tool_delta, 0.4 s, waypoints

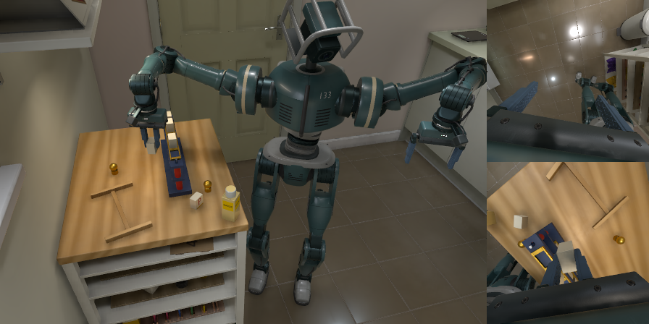R -285 671 969, 0 100 0, -100 0 6, 25. L 562 636 846, 0 100 0, -98 0 20, 110. Base. Camera 1845, 1 61 79, 100 -2 0

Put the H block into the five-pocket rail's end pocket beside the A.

R479441505501499463475 L500500500 B500500500
